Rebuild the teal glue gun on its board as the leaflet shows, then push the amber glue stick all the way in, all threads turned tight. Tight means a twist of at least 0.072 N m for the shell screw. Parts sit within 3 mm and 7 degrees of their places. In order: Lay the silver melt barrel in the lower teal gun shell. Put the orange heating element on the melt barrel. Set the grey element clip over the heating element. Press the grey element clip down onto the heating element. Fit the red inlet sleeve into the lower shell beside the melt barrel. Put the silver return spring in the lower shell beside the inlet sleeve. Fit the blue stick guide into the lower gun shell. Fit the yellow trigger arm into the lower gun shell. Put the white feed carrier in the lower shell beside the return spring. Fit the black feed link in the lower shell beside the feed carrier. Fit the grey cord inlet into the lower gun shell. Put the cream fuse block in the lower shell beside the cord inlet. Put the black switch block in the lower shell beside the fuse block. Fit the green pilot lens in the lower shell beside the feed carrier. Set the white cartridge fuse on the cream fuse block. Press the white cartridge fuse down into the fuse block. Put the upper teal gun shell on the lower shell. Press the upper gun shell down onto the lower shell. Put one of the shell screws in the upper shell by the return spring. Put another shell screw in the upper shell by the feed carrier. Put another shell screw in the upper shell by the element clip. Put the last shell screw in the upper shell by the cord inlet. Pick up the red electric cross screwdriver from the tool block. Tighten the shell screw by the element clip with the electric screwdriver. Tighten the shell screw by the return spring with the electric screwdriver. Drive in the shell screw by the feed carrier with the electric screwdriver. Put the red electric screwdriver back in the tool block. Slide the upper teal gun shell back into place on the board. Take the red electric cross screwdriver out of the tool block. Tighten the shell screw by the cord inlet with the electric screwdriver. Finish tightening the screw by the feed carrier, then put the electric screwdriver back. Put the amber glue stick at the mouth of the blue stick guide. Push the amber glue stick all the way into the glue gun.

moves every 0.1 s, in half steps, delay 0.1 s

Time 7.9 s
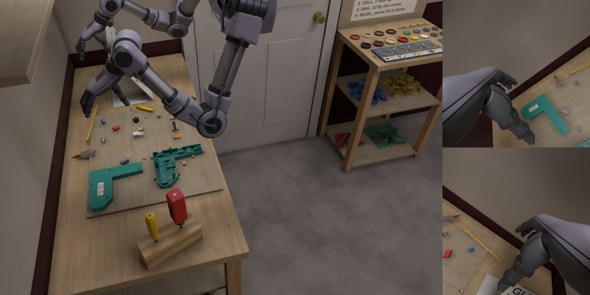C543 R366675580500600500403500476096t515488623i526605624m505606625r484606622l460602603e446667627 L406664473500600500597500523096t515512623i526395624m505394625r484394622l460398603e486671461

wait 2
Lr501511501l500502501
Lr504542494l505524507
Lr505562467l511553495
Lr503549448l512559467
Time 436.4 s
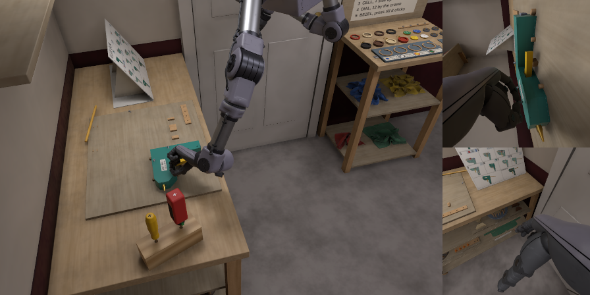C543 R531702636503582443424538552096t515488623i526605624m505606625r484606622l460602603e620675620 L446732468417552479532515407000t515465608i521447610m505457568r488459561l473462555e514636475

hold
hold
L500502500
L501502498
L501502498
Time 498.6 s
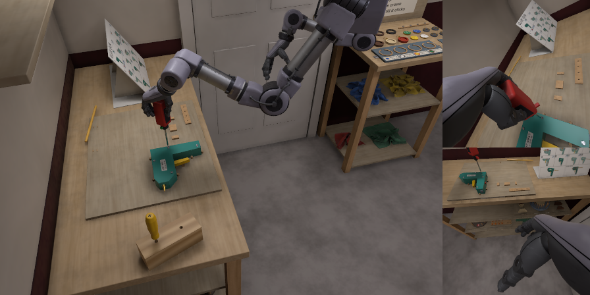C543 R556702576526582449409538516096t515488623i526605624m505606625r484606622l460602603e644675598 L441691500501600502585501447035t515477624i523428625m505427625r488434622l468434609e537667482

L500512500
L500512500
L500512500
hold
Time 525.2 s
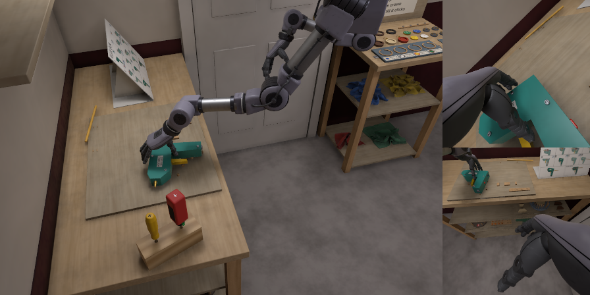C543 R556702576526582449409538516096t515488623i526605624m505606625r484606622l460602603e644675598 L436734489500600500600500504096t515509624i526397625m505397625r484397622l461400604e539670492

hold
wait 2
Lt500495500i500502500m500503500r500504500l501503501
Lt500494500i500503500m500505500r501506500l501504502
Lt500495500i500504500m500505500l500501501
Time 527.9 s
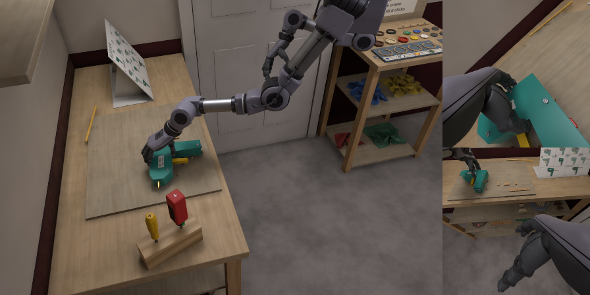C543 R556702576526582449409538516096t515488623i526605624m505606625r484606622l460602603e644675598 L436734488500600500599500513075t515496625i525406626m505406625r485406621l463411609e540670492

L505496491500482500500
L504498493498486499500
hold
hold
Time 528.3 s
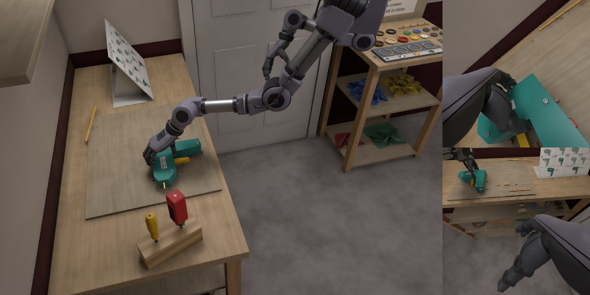C543 R556702576526582449409538516096t515488623i526605624m505606625r484606622l460602603e644675598 L438734487500600500597500524075t515496625i525406626m505406625r485406621l463411609e541671493

hold
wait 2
L498500499
L500504500
L500504500
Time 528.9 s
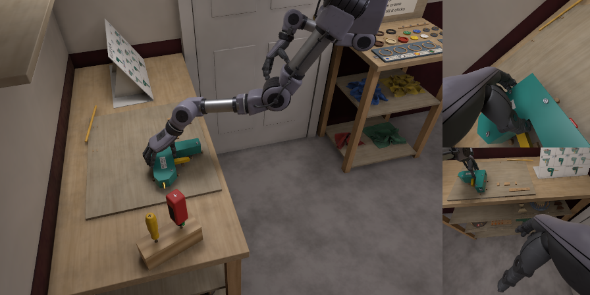C543 R556702576526582449409538516096t515488623i526605624m505606625r484606622l460602603e644675598 L437734486500600500597500524075t515496625i525406626m505406625r485406621l463411609e541671493

L500504500
L498504499
L500504500
L500504500
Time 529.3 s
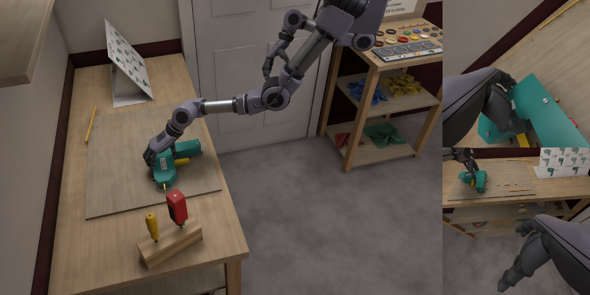C543 R556702576526582449409538516096t515488623i526605624m505606625r484606622l460602603e644675598 L437735486501600500597499524075t515496625i525406626m505406625r485406621l463411609e540671493

L500504500
L500504500
L500504500
L500504500
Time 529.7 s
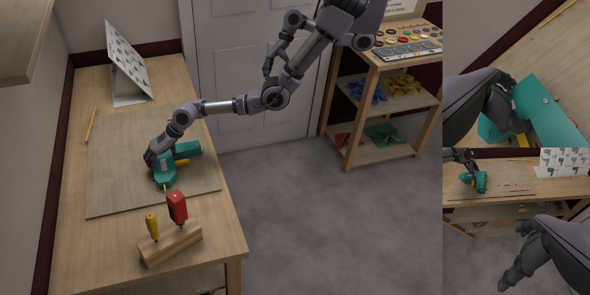C543 R556702576526582449409538516096t515488623i526605624m505606625r484606622l460602603e644675598 L437737486500600500597500524075t515496625i525406626m505406625r485406621l463411609e540671494

L500504500
hold
L500498500
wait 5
L500500500t502475498i499513501m500508500r500505501
Lt501491500i500504500m500503500r500502500
Lt500501500i500499500m500499500r500499500
Ll500499500
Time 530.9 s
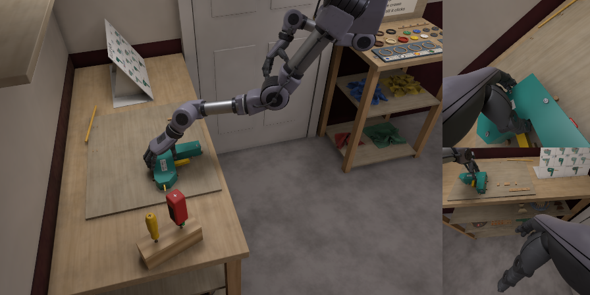C543 R556702576526582449409538516096t515488623i526605624m505606625r484606622l460602603e644675598 L437737486501600500597499524076t516497624i525406625m505406625r485406622l463411609e540670494

Li500499500m500499500r500499500l500498500
Lt500500501m500499500r500499500
Lt500502500i500497500m500497500r500497500l499498499
Lt500508499i501494500m500494500r499494500l498493497
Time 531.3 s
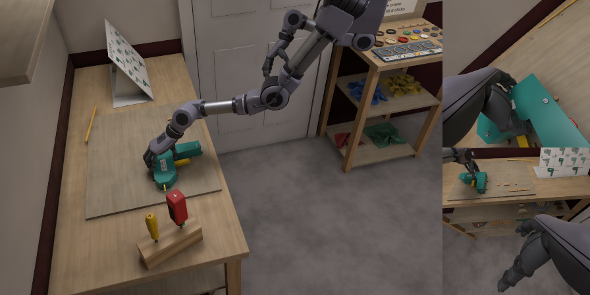C543 R556702576526582449409538516096t515488623i526605624m505606625r484606622l460602603e644675598 L437737486501600500597499524080t515499625i525404625m505404625r485404621l463410609e540671494

Lt500510499i501492499m500492500r499492500l498490495
Li500495499m500495500r500495500l498492497
Lt500503500i500499500m500499500r500499500l499494497
Li500501501m500501500r500501500
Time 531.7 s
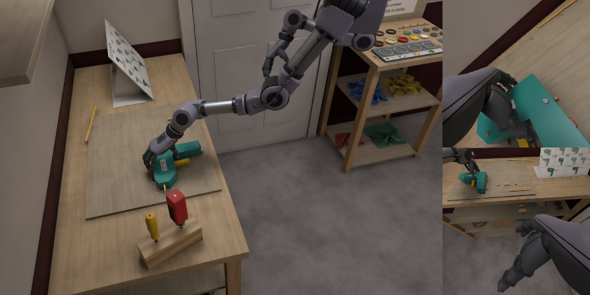C543 R556702576526582449409538516096t515488623i526605624m505606625r484606622l460602603e644675598 L437737486501600500597499524096t515509624i526396625m505396625r484396621l462404606e540671494

Li500502501
Lm500501500r500501500
hold
hold
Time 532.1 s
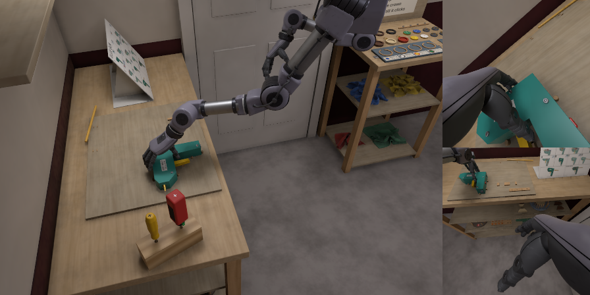C543 R556702576526582449409538516096t515488623i526605624m505606625r484606622l460602603e644675598 L437737486501600500597499524096t515509624i526397625m505397625r484398621l461400604e540671494

hold
L500492500
L500484500
L500472500
L500462500
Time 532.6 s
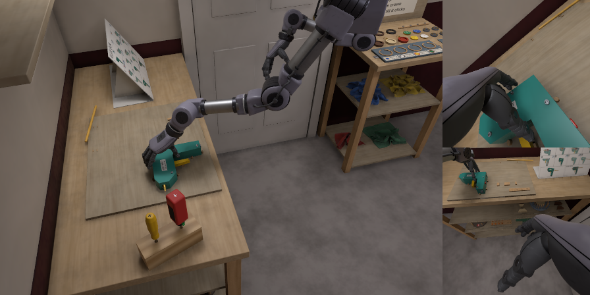C543 R556702576526582449409538516096t515488623i526605624m505606625r484606622l460602603e644675598 L437735486501600500597499524096t515509624i526397625m505397625r484398621l461400604e540671493

L501454498
L501450498
L500466500
hold
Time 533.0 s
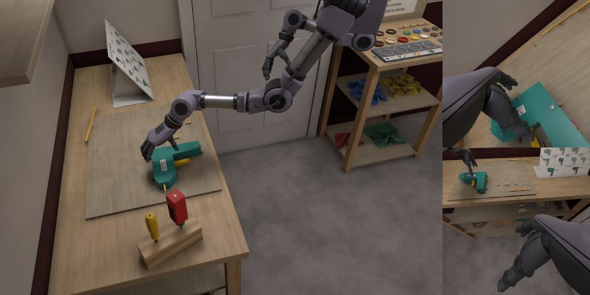C543 R556702576526582449409538516096t515488623i526605624m505606625r484606622l460602603e644675598 L437725486500600500597500524096t515509624i526397625m505397625r484398621l461400604e542672492

hold
hold
hold
L503458484500494500500t500496500i500502500m500504500r500504500
L508418467500488500500t500492500i499505500m500508500r501508500l501503502
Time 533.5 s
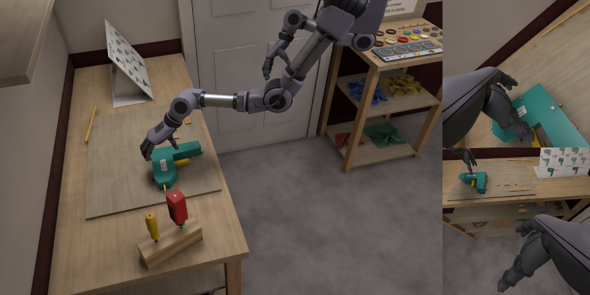C543 R556702576526582449409538516096t515488623i526605624m505606625r484606622l460602603e644675598 L437725486501600500597499524096t515509624i526397625m505397625r484398621l461400604e542672492

L512408450500486500500t500490500i499508500m500510500r501510500l501505503
L517416441500484500500t500490500i499509500m500510500r501510500l501506503
L520426430500484500500t500490500i499510500m500510500r501510500l502507503
L523436425501486498500t500494500i499510500m500505500r501506500l502507503
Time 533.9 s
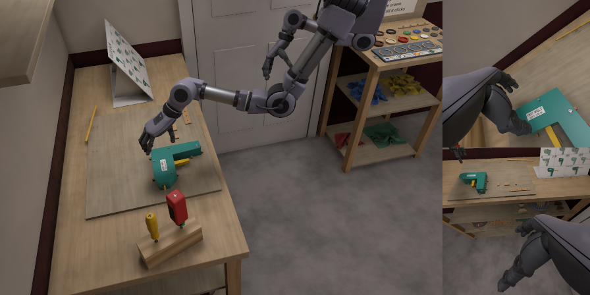C543 R556702576526582449409538516096t515488623i526605624m505606625r484606622l460602603e644675598 L440707477500600500594500534075t515498624i525407626m505408625r485409621l462405607e544672484

L525446416501486498500t500495500i500503500m500505500r500504500l502509502
L525454413500486500500i500503500r500502500l501504501
L529462406500486500500t500493500m500502500l501503500
L529468406500486500500t499500500i500500499m500501500l500500499
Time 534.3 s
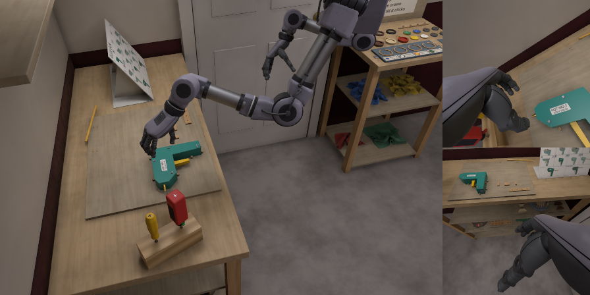C543 R556702576526582449409538516096t515488623i526605624m505606625r484606622l460602603e644675599 L445695459500600501590500544060t515491624i524415626m505416625r486416621l464415610e547668467

L530474404498484499500t500499500i500500499l500501500
L528480403498484499500t500502500i500501500
L529484399500486500500l500501500
L531488400500486500500
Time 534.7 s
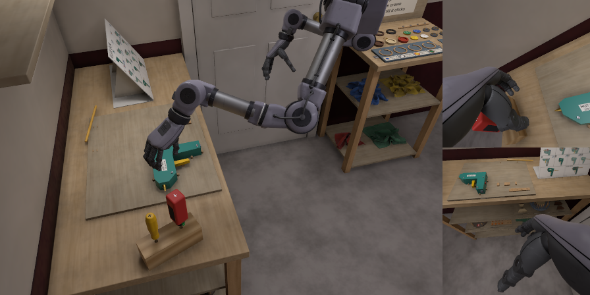C543 R556702577526582449409538516096t515488623i526605624m505606625r484606622l460602603e644675599 L452689439500600500584500554057t515489624i524416625m505416625r486416621l464415610e553660446

L530492404500486500500
L530496401500484500500
L528498403500486500500
L528500413500486500500
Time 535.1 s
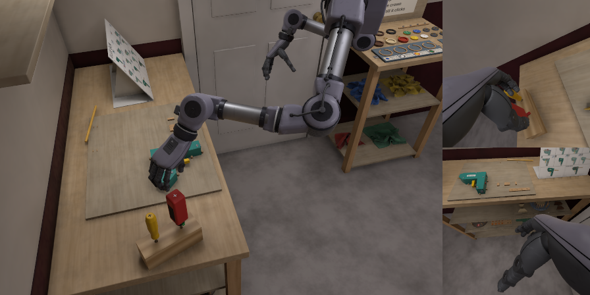C543 R556702576526582449409538516096t515488623i526605624m505606625r484606622l460602603e644675599 L458687417500600500578500563058t515489624i524417625m505416625r486416621l464416609e561644428

L519500445
L507498480
L500500500
hold
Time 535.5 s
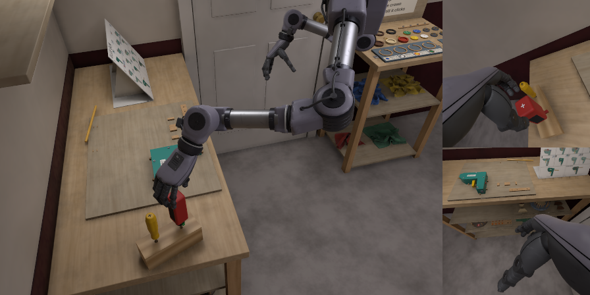C543 R556702576526582449409538516096t515488623i526605624m505606625r484606622l460602603e644675598 L462687405500600501574499567058t515489624i524417625m505416625r486416621l464416609e564632420

hold
hold
hold
L503500500
hold
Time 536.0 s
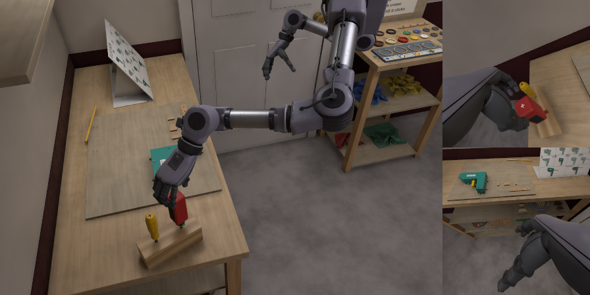C543 R556702576526582449409538516096t515488623i526605624m505606625r484606622l460602603e644675598 L462687405500600500574500567058t515489624i524417625m505416625r486416621l464416609e564632420

hold
hold
L499514502
L499530502500502500500
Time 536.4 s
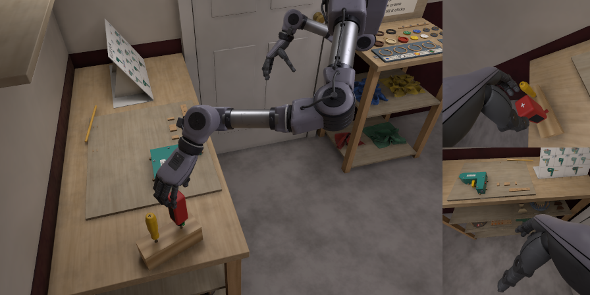C543 R556702576526582449409538516096t515488623i526605624m505606625r484606622l460602603e644675598 L463687405500600500574500567058t515489624i524417625m505416625r486416621l464416609e564632420

L499546502
L500554500
L500560500
L500558500
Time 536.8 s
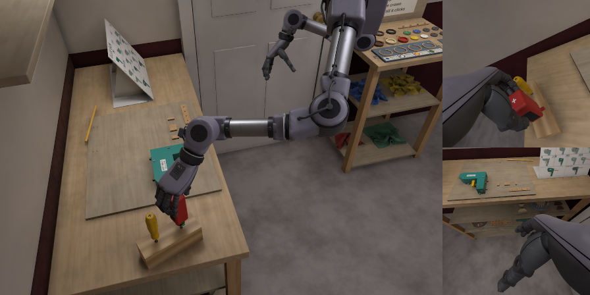C543 R556702576526582449409538516096t515488623i526605624m505606625r484606622l460602603e644675598 L462698405500600501575499567058t515489624i524417625m505417625r486416621l464416609e564642425

L500546500
L502528501
L500514500
hold
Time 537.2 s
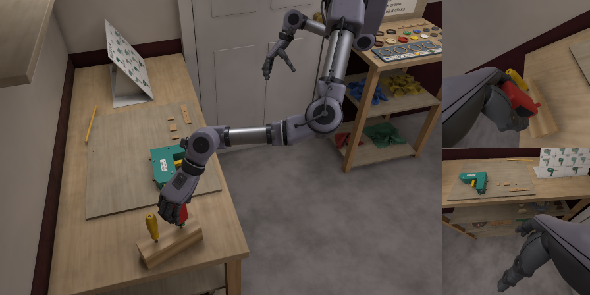C543 R556702576526582449409538516096t515488623i526605624m505606625r484606622l460602603e644675598 L463706405500600500575499567058t515489624i524417625m505417625r486416621l464416609e563649431

hold
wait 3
L498498499
hold
hold
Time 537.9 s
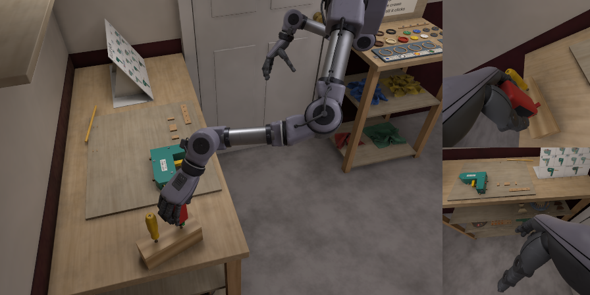C543 R556702576526582449409538516096t515488623i526605624m505606625r484606622l460602603e644675598 L462706405500600500575500567058t515489624i524417625m505417625r486416621l464416609e563650432

hold
Lt500498500i500502500m500502500r500502500l500502500
Lt500495500i500505500m500505500r500505500l501505500
Ll501505500
Lt500496500i500505500m500505500r500505500l501505500
Lt500496500i500505500m500505500r500505500l501505500
Lt500496500i500505500m500505500r500505500l501505500
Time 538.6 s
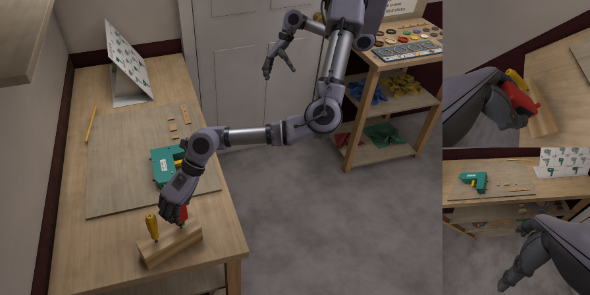C543 R556702576526582449409538516096t515488623i526605624m505606625r484606622l460602603e644675598 L462706405500600500575500567048t515485624i523422625m505422625r486421621l465422609e562650432

Lt500496500i500505500m500505500r500505500l501505500
Lt500496500i499505500m500505500r500505500l501505500
Lt500501500i500501500m500502500r500505500l501505500
Lt502476494i499512497m500505498r500505500
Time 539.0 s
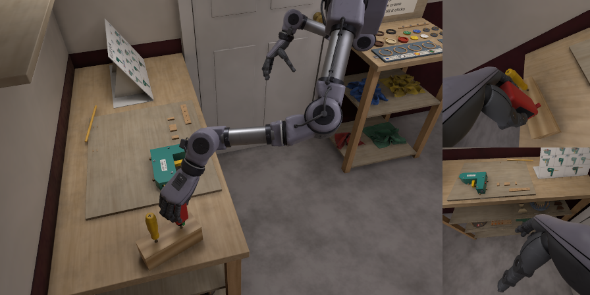C543 R556702576526582449409538516096t515488623i526605624m505606625r484606622l460602603e644675598 L462706405500600500575500567039t515482625i523428626m505427625r487428621l467429609e563650432

Lt505453481i498523492m500511496
Lt508441465i497533486m500517493
Lt508444467i497534486m500519493
Lt510445467i497537485m500523492r500502500l500502500
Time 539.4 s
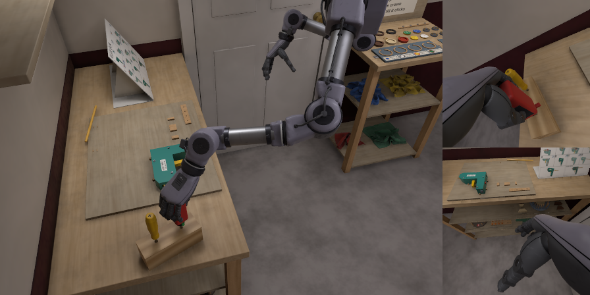C543 R556702576526582449409538516096t515488623i526605624m505606625r484606622l460602603e644675598 L462706405500600500575500567035t513477623i523427625m505426625r487433621l468432609e563650432

Li497538484m500525491
hold
hold
L501484498
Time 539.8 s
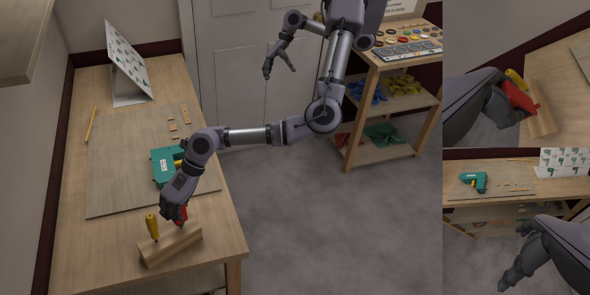C543 R556702576526582449409538516096t515488623i526605624m505606625r484606622l460602603e644675598 L462706405500600500575500567035t511476623i523427625m505425626r488434621l468434609e563650432

L501468498
L498446499t514445467
L498430499
L498424499500500500500
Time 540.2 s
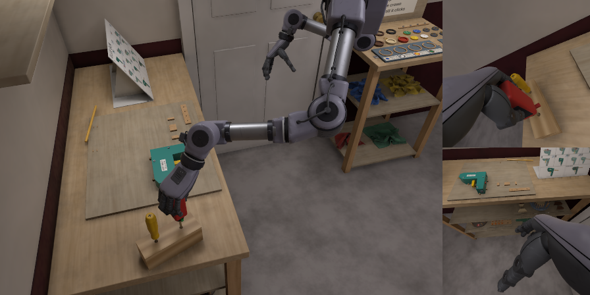C543 R556702577526582449409538516096t515488623i526605624m505606625r484606622l460602603e644675598 L462698405500600500575500567035t513476624i523427625m505426626r488435621l468434609e563645428

L498428499
L500454500
L500480500
hold
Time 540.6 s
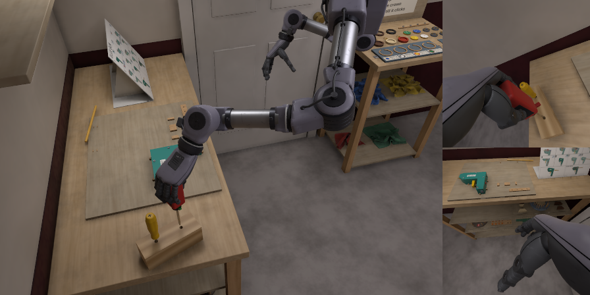C543 R556702576526582449409538516096t515488623i526605624m505606625r484606622l460602603e644675598 L462687405500600500575500567035t515477624i523427625m505426625r488435621l468434609e564631420

hold
L502486531502512494500
L502476568505526488500
L503476598506540484500
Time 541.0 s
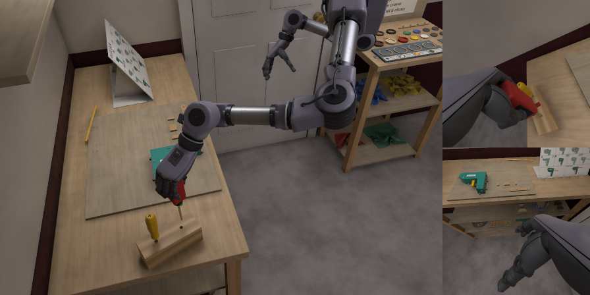C543 R556702576526582449409538516096t515488623i526605624m505606625r484606622l460602603e644675598 L463685409503600501578497562035t515477624i523427625m505426625r488435621l468434609e564629419

L506482619509550481500
L508488626509554484500
L507492630510558488500
L509496630509560492500
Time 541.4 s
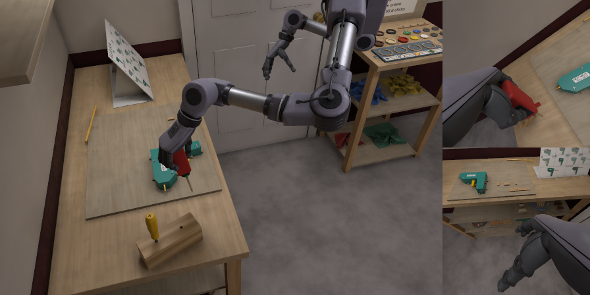C543 R556702576526582449409538516096t515488623i526605624m505606625r484606622l460602603e644675598 L465682435516599503594484530035t516477624i523427625m505426625r488435621l468434609e562633421

L509498630508562497500
L509498630507562501500
L509500627507562504500
L511504625508562507500
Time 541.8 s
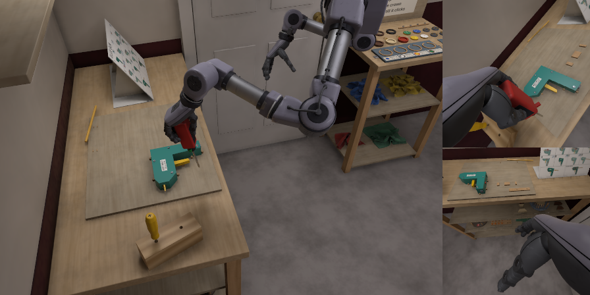C543 R556702576526582449409538516096t515488623i526605624m505606625r484606622l460602603e644675598 L467682462518598500597482484035t516477624i523427625m505426625r488435621l468434609e558649432

L510506623508562512500
L512508621507562517500
L513512614506558518500
L510520596506548518500
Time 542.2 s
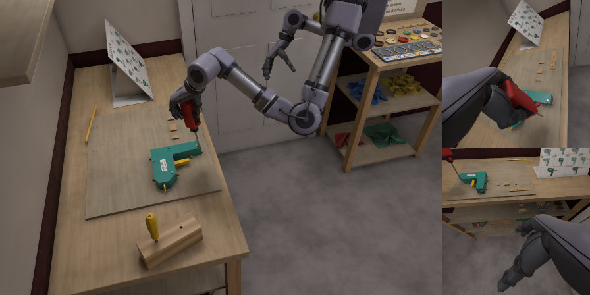C543 R556702576526582449409538516096t515488623i526605624m505606625r484606622l460602603e644675598 L469684489508600498580493441035t516477624i523427625m505426625r488435621l468434609e555664451

L508524573504536517500
L504516541502522510500
hold
hold
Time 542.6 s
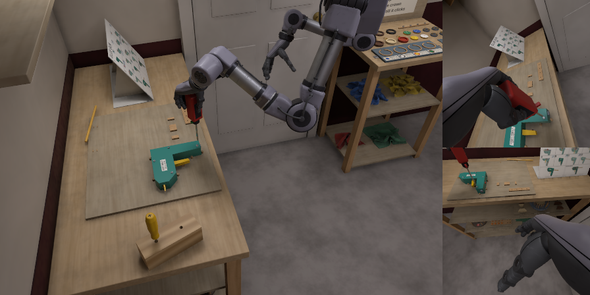C543 R556702577526582449409538516096t515488623i526605624m505606625r484606622l460602603e644675598 L470688502498600500565501424035t516477624i523427625m505426625r488435621l468434609e557672466

hold
L500514500
L497526500
L497520500
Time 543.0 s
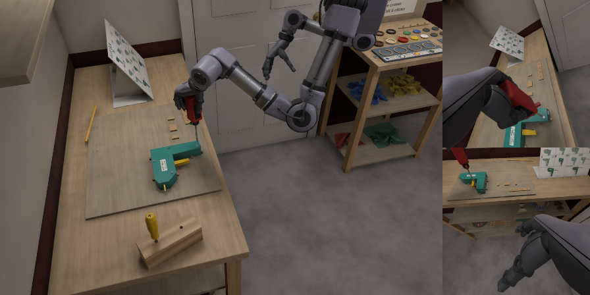C543 R556702576526582449409538516096t515488623i526605624m505606625r484606622l460602603e644675598 L470690502499600500565501424035t516477624i523427625m505426625r488435621l468434609e557673466

hold
L500498500
hold
hold
hold
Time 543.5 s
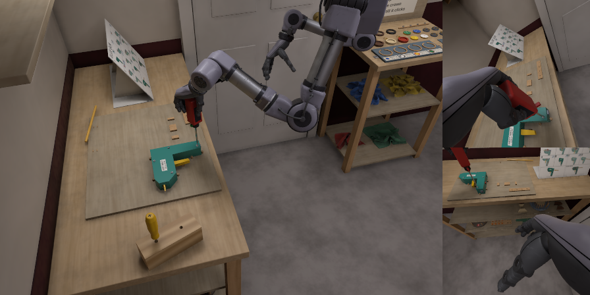C543 R556702576526582449409538516096t515488623i526605624m505606625r484606622l460602603e644675598 L470692502498600500565501424035t516477624i523427625m505426625r488435621l468434609e558673467

L498502499
L498508499
L498512499
L500512500
L500510500
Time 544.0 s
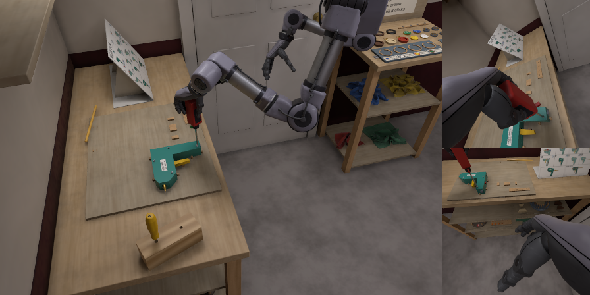C543 R556702576526582449409538516096t515488623i526605624m505606625r484606622l460602603e644675598 L469693502498600500565501424035t516477624i523427625m505426625r488435621l468434609e558673467

hold
L503510500
hold
hold
